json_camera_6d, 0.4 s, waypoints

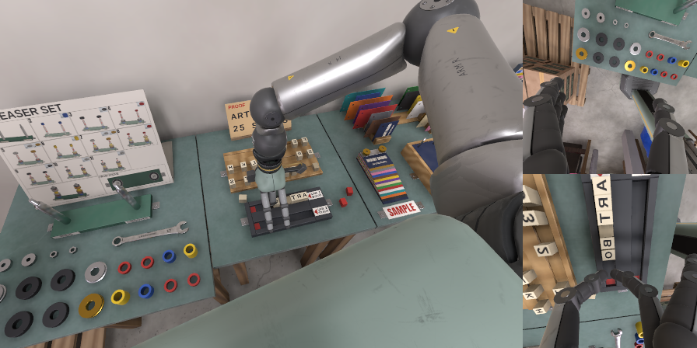R 23 68 701, 2 61 79, 23 76 -60, 2, tips 0 -12 144, 23 102 130, 0 8 147, -23 102 129. L -523 164 290, 0 56 83, 92 -32 22, 126, tips 0 76 145, 23 -74 147, 0 -74 147, -23 -74 147. Base. Head -23 56. Camera 1510, 0 -56 -83
{"right": {"position": [0.023, 0.068, 0.701], "rotation": [0.973, -0.197, 0.124, 0.231, 0.764, -0.602], "gripper": 0.002, "thumb": [0.000, -0.012, 0.144], "index": [0.023, 0.102, 0.130], "middle": [0.000, 0.008, 0.147], "ring": [-0.023, 0.102, 0.129]}, "left": {"position": [-0.523, 0.164, 0.290], "rotation": [-0.390, -0.763, 0.515, 0.921, -0.324, 0.216], "gripper": 0.126, "thumb": [0.000, 0.076, 0.145], "index": [0.023, -0.074, 0.147], "middle": [0.000, -0.074, 0.147], "ring": [-0.023, -0.074, 0.147]}, "base": [0.000, 0.000, 0.000], "head": [-0.402, 0.978]}

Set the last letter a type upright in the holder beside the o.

{"right": {"position": [0.019, 0.068, 0.702], "rotation": [0.976, -0.189, 0.105, 0.214, 0.768, -0.604], "gripper": 0.015, "thumb": [0.000, -0.019, 0.145], "index": [0.023, 0.102, 0.129], "middle": [0.000, 0.017, 0.147], "ring": [-0.023, 0.103, 0.129]}, "left": {"position": [-0.523, 0.164, 0.290], "rotation": [-0.389, -0.764, 0.514, 0.921, -0.323, 0.217], "gripper": 0.126, "thumb": [0.000, 0.076, 0.145], "index": [0.023, -0.074, 0.147], "middle": [0.000, -0.074, 0.147], "ring": [-0.023, -0.074, 0.147]}, "base": [0.000, 0.000, 0.000], "head": [-0.400, 0.977]}
